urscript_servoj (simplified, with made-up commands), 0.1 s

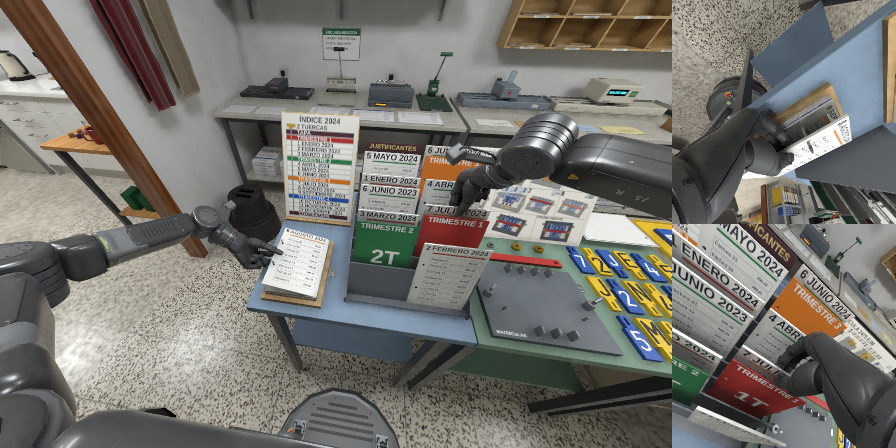R joints 106 51 -100 105 -107 71 -122, 511 -222 243, -8 0 -100, 100 -1 -8, 2, tips 15 39 125, 24 55 126, 6 55 125, -10 40 66, -21 39 60. L joints 66 60 -92 80 132 -57 89, 457 241 52, 4 -99 -15, 3 -15 99, 0, tips 15 -36 124, 24 -50 125, 6 -51 124, -10 -43 55, -22 -42 51. Torso joints 375. Base. Head 8 45. Camera 73 12 599, 70 10 -71, 14 -99 0
right: servoj([1.8572, 0.8947, -1.7533, 1.8377, -1.8645, 1.2402, -2.1216])
right: rq_move(250)
right: set_thumb([0.015, 0.039, 0.125])
right: set_index([0.024, 0.055, 0.126])
right: set_middle([0.006, 0.055, 0.125])
right: set_ring([-0.010, 0.040, 0.066])
right: set_little([-0.021, 0.039, 0.060])
left: servoj([1.1525, 1.0548, -1.6018, 1.3906, 2.3041, -1.0033, 1.5499])
left: rq_move(255)
left: set_thumb([0.015, -0.036, 0.124])
left: set_index([0.024, -0.050, 0.125])
left: set_middle([0.006, -0.051, 0.124])
left: set_ring([-0.010, -0.043, 0.055])
left: set_little([-0.022, -0.042, 0.051])
set_torso([0.375])
set_base([0.000, 0.000, 0.0000])
set_head([0.1406, 0.7861])

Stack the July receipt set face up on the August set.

right: servoj([1.8611, 0.8839, -1.7475, 1.8105, -1.8108, 1.2660, -2.1529])
right: rq_move(255)
right: set_thumb([0.015, 0.045, 0.123])
right: set_index([0.023, 0.053, 0.125])
right: set_middle([0.006, 0.053, 0.124])
right: set_ring([-0.010, 0.040, 0.065])
left: servoj([1.2573, 1.0588, -1.6848, 1.4918, 2.0858, -0.9678, 1.7663])
left: rq_move(254)
left: set_thumb([0.016, -0.055, 0.117])
left: set_index([0.022, -0.044, 0.122])
left: set_middle([0.005, -0.047, 0.122])
left: set_little([-0.022, -0.042, 0.050])
